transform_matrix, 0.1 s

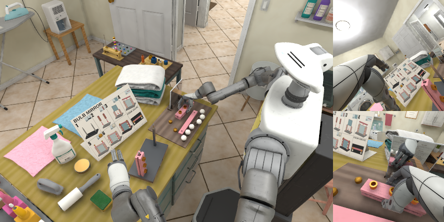R 577 -291 40, 5 42 -91, 99 -13 0, 36, tips 14 24 134, 26 76 135, 7 77 135, -11 44 67. L 541 382 332, 50 -41 -77, -60 48 -64, 104, tips 9 10 133, 26 -112 135, 6 -113 135, -11 -43 71. Base. Camera 157 669 1120, 35 -60 -72, -87 -50 -1
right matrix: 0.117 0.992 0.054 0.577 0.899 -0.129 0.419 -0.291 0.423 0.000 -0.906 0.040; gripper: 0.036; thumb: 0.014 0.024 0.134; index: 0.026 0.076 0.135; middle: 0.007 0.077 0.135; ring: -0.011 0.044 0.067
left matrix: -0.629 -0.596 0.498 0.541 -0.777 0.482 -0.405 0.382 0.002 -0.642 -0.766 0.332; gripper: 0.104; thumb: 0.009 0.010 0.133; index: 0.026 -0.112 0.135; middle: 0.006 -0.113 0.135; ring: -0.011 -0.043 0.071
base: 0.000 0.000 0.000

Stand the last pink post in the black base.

right matrix: 0.067 0.995 0.071 0.578 0.917 -0.090 0.389 -0.282 0.393 0.039 -0.919 0.074; gripper: 0.021; thumb: 0.018 0.066 0.117; index: 0.023 0.053 0.128; middle: 0.006 0.054 0.126; ring: -0.011 0.044 0.064
left matrix: -0.630 -0.596 0.498 0.541 -0.777 0.483 -0.405 0.382 0.001 -0.642 -0.767 0.333
